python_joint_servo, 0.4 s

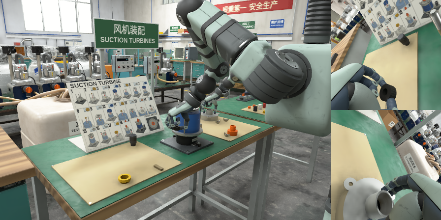R joints 94 39 49 46 19 -31 -84, 657 -367 43, 0 0 -100, 87 48 0, 49, tips 13 8 105, 20 70 105, 5 70 105, -8 33 55. L joints 127 3 47 127 73 4 67, 424 152 112, 0 0 -100, -70 -71 0, 10, tips 14 -23 90, 15 -54 92, 6 -37 54, -9 -35 48. Torso joints 744. Base. Camera -165 769 416, 70 -67 -26, -69 -73 1
right.servo_j([1.637, 0.683, 0.847, 0.810, 0.325, -0.538, -1.463])
right.gripper.move(0.049)
right.move_thumb(0.013, 0.008, 0.105)
right.move_index(0.020, 0.070, 0.105)
right.move_middle(0.005, 0.070, 0.105)
right.move_ring(-0.008, 0.033, 0.055)
left.servo_j([2.218, 0.059, 0.826, 2.211, 1.267, 0.076, 1.167])
left.gripper.move(0.010)
left.move_thumb(0.014, -0.023, 0.090)
left.move_index(0.015, -0.054, 0.092)
left.move_middle(0.006, -0.037, 0.054)
left.move_ring(-0.009, -0.035, 0.048)
torso.move(0.744)
base.move(0.000, 0.000, 0.000)

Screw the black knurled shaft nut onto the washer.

right.servo_j([1.635, 0.682, 0.847, 0.806, 0.324, -0.540, -1.463])
right.gripper.move(0.050)
right.move_middle(0.006, 0.071, 0.105)
right.move_ring(-0.008, 0.034, 0.055)
left.servo_j([2.351, -0.044, 0.953, 1.956, 1.309, -0.199, 0.977])
left.gripper.move(0.000)
left.move_thumb(0.016, -0.034, 0.086)
left.move_index(0.017, -0.042, 0.086)
left.move_middle(0.006, -0.038, 0.052)
left.move_ring(-0.009, -0.035, 0.047)
